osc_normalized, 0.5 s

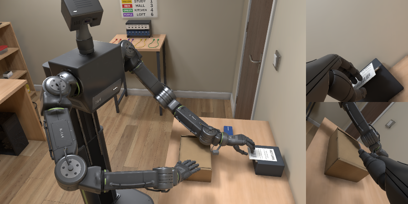R 522 -78 101, 4 22 -97, 14 96 23, 25, tips 46 87 62, 22 121 81, 4 129 85, -15 122 82, -33 103 72. L 716 222 80, 60 23 -77, -72 -27 -64, 15, tips 13 -27 103, 18 -53 105, 3 -56 105, -10 -56 102, -23 -58 92. Base. Camera 805 -687 912, -46 71 -54, 86 51 -6

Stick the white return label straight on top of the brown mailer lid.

[0.000, 0.000, 0.000, 0.000, 0.000, 0.000, 0.39, 0.000, 0.000, 0.000, 0.000, 0.000, 0.000, 0.000, 0.000, 0.000, 0.000, 0.000, 0.000, 0.000, 0.000, 0.000, 0.034, 0.012, -0.004, 0.000, 0.000, 0.000, 0.51, -0.004, 0.057, 0.016, 0.000, -0.028, 0.006, 0.000, 0.000, 0.000, 0.000, 0.000, 0.000, 0.000, 0.000, 0.000, 0.000, 0.000, 0.000]
